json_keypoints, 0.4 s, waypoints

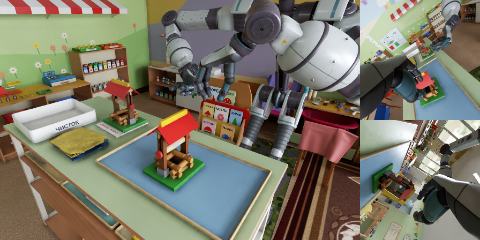R 542 -246 248, 100 4 0, -4 100 1, 39, tips 21 28 153, 30 88 154, 5 88 154. L 667 24 324, 0 -4 -100, -10 99 -4, 25, tips 21 -35 153, 30 -81 154, 6 -81 155. Camera 1239 387 563, -67 -60 -44, -67 75 1
{"right": {"points": [422.2, -251.2, 248.0, 543.3, -276.0, 247.5, 541.0, -216.9, 248.1], "thumb": [21.4, 28.5, 153.3], "index": [30.2, 87.8, 154.4], "middle": [5.3, 88.1, 154.3]}, "left": {"points": [667.2, 28.8, 444.3, 665.2, 46.7, 323.5, 669.5, 1.6, 325.3], "thumb": [21.1, -35.3, 153.4], "index": [29.7, -81.1, 154.5], "middle": [6.3, -81.0, 154.7]}}

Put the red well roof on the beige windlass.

{"done": true}
